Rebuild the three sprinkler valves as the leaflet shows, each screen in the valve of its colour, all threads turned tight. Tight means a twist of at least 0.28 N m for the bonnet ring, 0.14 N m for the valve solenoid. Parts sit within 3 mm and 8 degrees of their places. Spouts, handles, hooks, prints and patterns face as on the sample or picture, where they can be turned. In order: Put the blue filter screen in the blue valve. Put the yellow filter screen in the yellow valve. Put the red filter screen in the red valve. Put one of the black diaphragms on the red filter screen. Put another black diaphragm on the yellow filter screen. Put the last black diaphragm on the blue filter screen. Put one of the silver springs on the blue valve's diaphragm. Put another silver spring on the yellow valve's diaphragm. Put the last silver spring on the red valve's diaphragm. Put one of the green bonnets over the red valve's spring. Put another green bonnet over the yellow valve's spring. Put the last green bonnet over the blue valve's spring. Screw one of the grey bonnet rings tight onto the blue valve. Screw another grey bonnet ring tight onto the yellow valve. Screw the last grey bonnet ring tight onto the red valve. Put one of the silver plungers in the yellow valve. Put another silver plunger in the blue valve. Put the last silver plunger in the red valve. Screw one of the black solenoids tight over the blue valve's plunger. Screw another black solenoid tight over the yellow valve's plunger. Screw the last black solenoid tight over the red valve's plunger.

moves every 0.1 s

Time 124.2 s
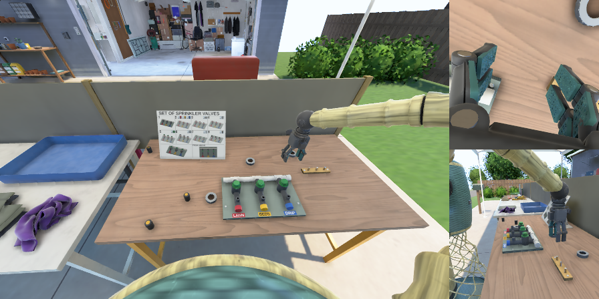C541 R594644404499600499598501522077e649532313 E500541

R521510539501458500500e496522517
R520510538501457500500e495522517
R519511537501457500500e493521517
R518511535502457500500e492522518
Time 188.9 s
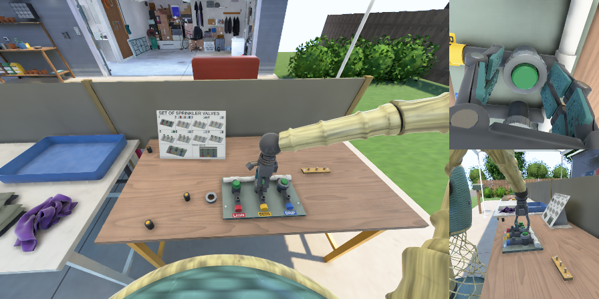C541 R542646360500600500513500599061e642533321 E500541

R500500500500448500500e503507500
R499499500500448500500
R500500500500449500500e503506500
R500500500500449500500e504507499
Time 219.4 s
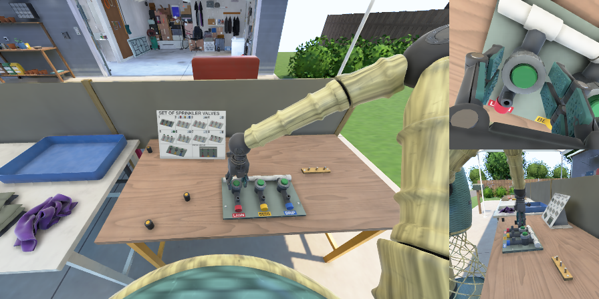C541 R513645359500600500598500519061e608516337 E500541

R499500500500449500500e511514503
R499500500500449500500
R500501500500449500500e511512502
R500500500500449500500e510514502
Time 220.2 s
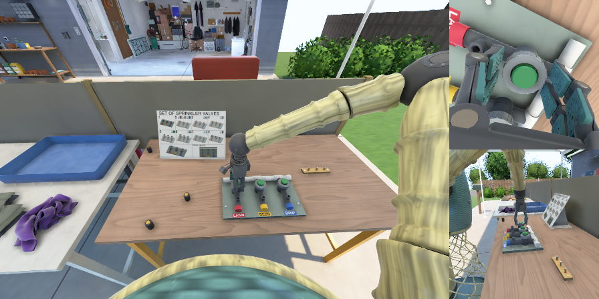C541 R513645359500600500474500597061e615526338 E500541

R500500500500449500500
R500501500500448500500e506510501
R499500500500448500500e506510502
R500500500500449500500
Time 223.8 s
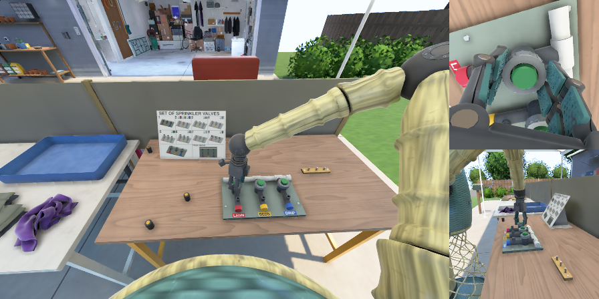C541 R513646359500600501556499583051e612521338 E500541

R500500500499552500500e491489498
R500500500499552500500e491488498
R500500500500553500500e490487498
R500500500500553501500
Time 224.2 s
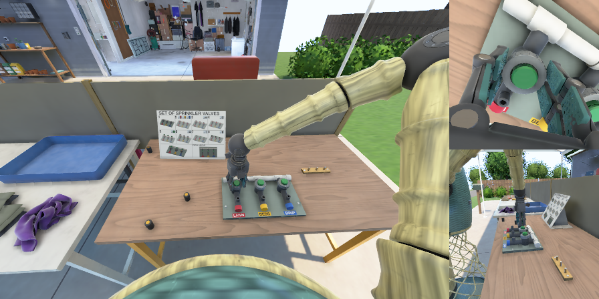C541 R513646359501600500598499518051e607516337 E500541

R500500500500552501500e488486496
R500500500500552500500
R500500500500552501500e486485496
R500500500500552501500e486485496
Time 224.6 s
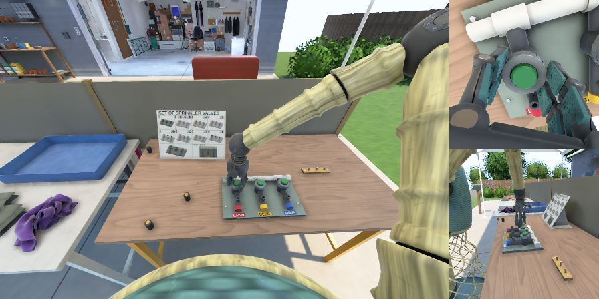C541 R513646359500600500582500443051e601508335 E500541

R500500500500553500500e483483495
R500500500500554500500
R500500500500553500500e477479493
R500500500500536500500
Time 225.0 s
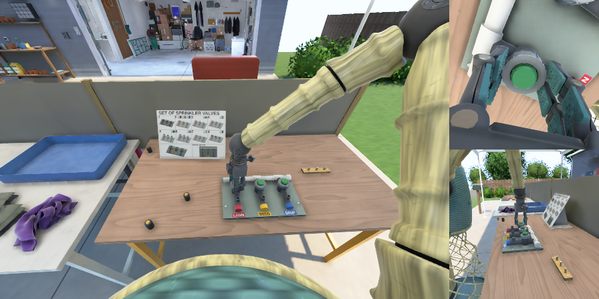C541 R513646359500600500515500401051e592500333 E500541

R500500500500514500500
hold
hold
R500500500500498500510
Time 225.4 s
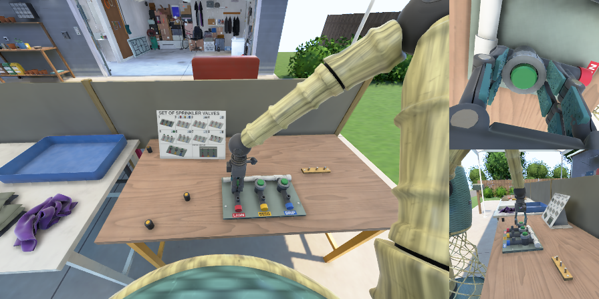C541 R513646359500600500503500400051e590498332 E500541

R500500500500493500500
R501498500500477500500e515510503
R502497501500460500500e525517504
R503497502500453500500e526519504
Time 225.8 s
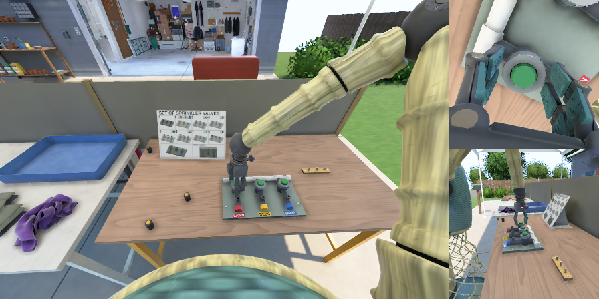C541 R514645359500600500527500404061e596503333 E500541

R502498503500452500500
R500497503500451500500e520518504
R499497503500451500500
R499497504500452500500e516517504
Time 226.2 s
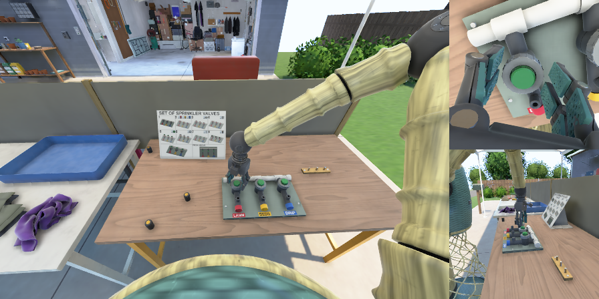C541 R514644360500600500589500455061e604510335 E500541

R497497504500452500500e514517504
R496497503500452500500e511515504
R495497502500451500500e508513504
R494497501500451500500e506513504
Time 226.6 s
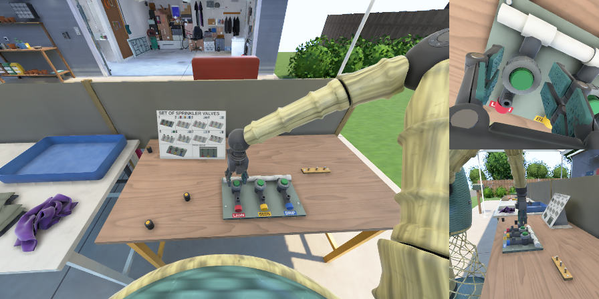C541 R513642362500600500596500527061e609517337 E500541

R494498500500455500500e505512504
R496498500500472500500
hold
R500500499500499500500
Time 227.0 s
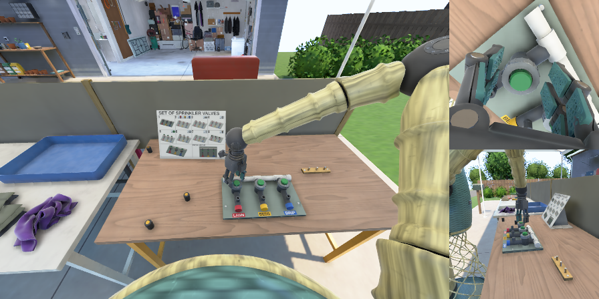C541 R511641362500600500576500565061e610520338 E500541

hold
R500500500500500500465
hold
hold
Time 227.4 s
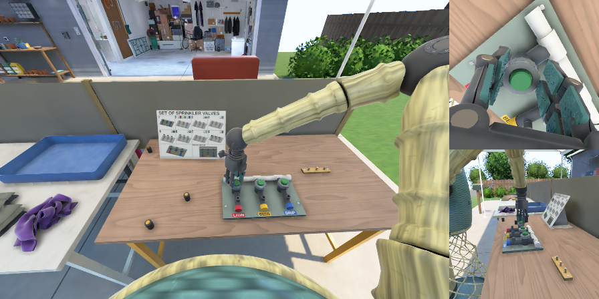C541 R511641362500600500576500565047e610520338 E500541

hold
hold
hold
R500500500500500500532
hold
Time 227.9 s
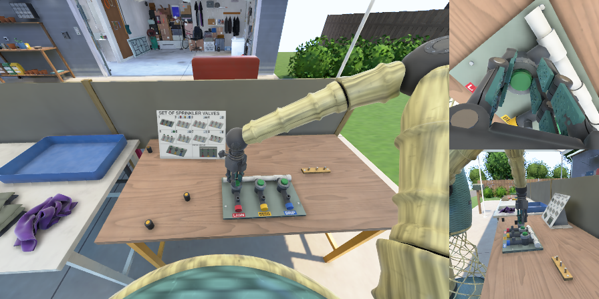C541 R511641362500600500576500565029e610520338 E500541

hold
hold
hold
hold
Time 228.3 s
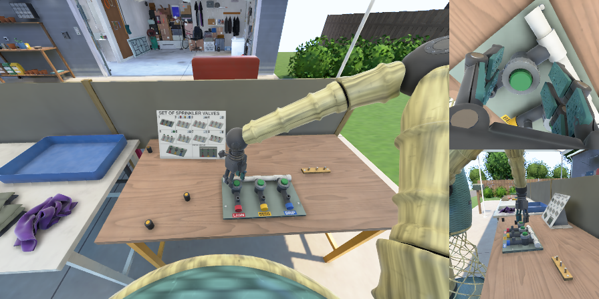C541 R511641362500600500576500565061e610520338 E500541

R499502497500479500500e504506502
R498503495500457500500
R499503494501449500500e508513503
R499502494500449501500e510514502
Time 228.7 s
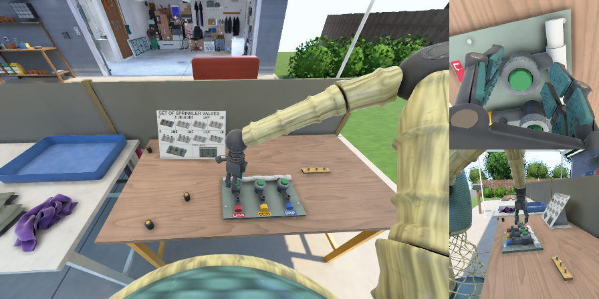C541 R511642360500600500535500594061e612524339 E500541

R501502494500449500500e509513501
R502502496500449500500e509513501
R502503497500449500500e509512501
R504503498500449500500
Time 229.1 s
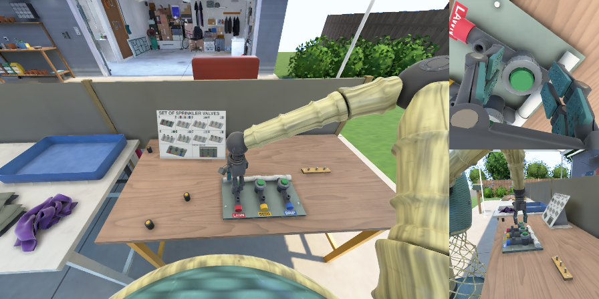C541 R511643358500600500459500591061e616529339 E500541

R504502498500449500500e508509499
R503502499500449500500e509511500
R503502500500449500500
R503502501500449500500e506509500
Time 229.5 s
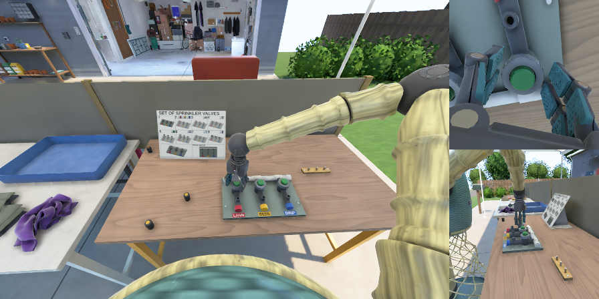C541 R513644358500600500407500537061e619533339 E500541

R501502502500449500500
R501503502500449500500e505510501
R500503502500449500500
R500502502500448500500e502509502
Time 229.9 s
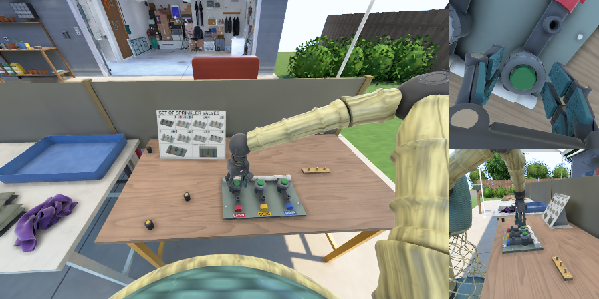C541 R513645358500600500408500461061e621536339 E500541

R499501501500448500500
R500501500500452500500e503508501
R500500500500469500500
R500500500500490501485
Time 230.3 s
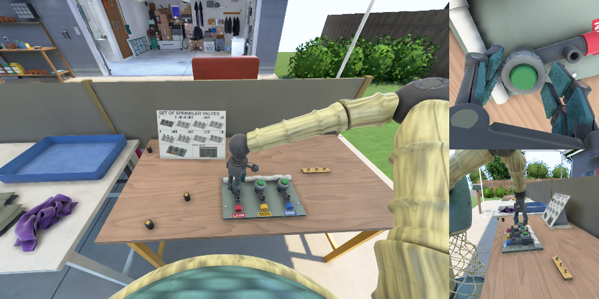C541 R513646359500600500449500414061e622540340 E500541

R500500500500517500500
R500500500500539500500e499495499
R499500500500548500500e498496500
R499500500500550500500
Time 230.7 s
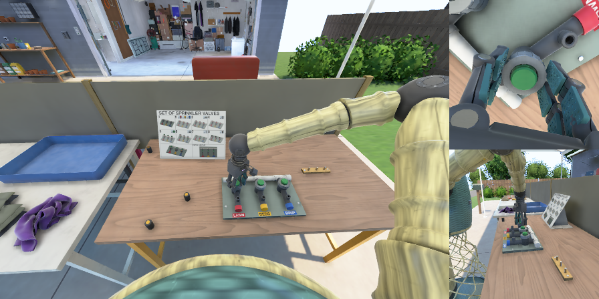C541 R513646359500600500418500443051e621538340 E500541

R500500500500550500495e498494499
R500500500500550500500
R500500500500550500500e496495500
R500500500500551500500
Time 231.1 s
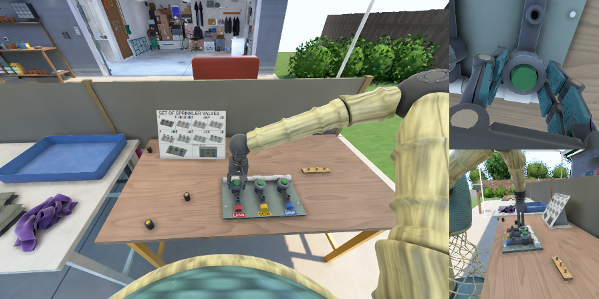C541 R513646359500600500400500506051e620535340 E500541

R500500500500550500500e498493499
R500500500500550500500
R500500500500550500500e496495500
R500500500500550500500
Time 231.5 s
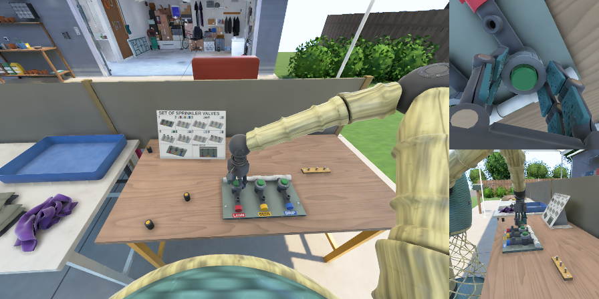C541 R513646359500600500432500573051e618532339 E500541

R500500500500550500500e496493499
R500500500500550500500
R500500500500550500500e495491499
R500500500499551500500
